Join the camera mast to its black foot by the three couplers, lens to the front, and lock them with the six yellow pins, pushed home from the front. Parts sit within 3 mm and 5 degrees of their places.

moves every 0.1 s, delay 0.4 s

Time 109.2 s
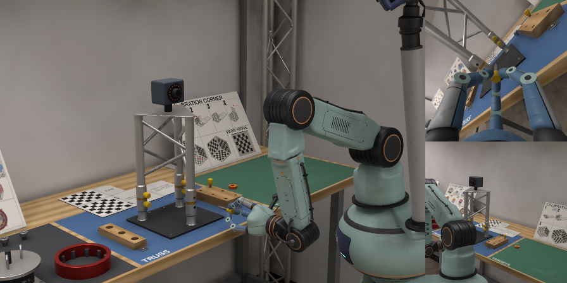C515 R512661656428500570512598512012t500487645i512507645m487507645e547574613

R476499490
R476500491499501499500
R479500495
R483499500
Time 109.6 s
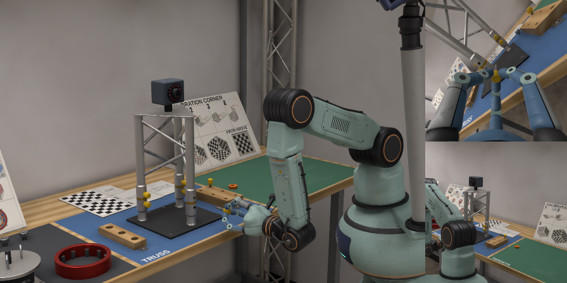C515 R509660654429500570512598512012t500487645i512507645m487507645e547573614

R488500505500500500500
R490500508
R491500509
R491500509
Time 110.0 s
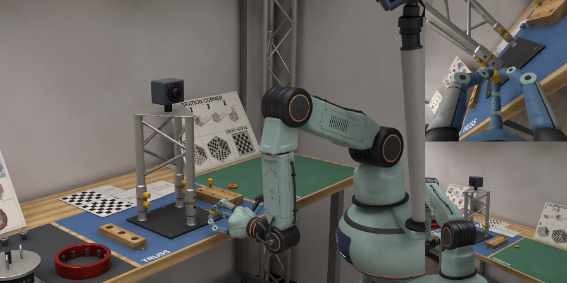C515 R499660651431501572513598511012t500487645i512507645m487507645e546573616

R490500510
R489500511
R490500511
R490500510
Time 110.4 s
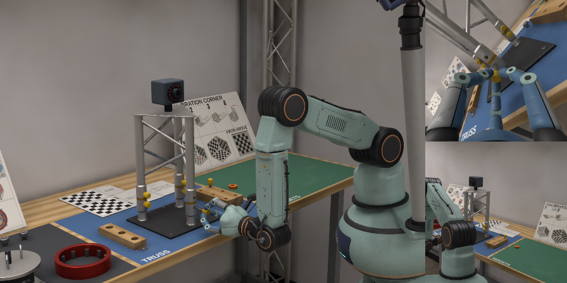C515 R494660654431501572513598511012t500487645i512507645m487507645e543573620

R493500507
R495500505i481490488m519488487
hold
hold
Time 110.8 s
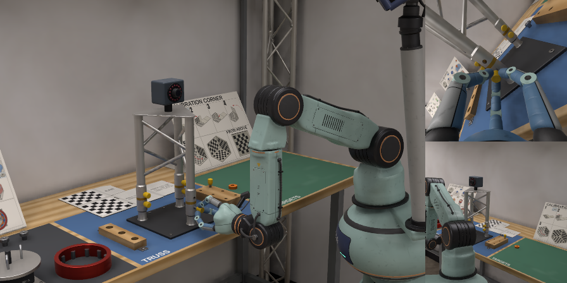C515 R489660659431501572513598511012t500487645i512507645m487507645e541573624

hold
Rt500508496i490494494m510494494
Rt500501500i499500500m501500500
Rt500498500i502501500m498501500
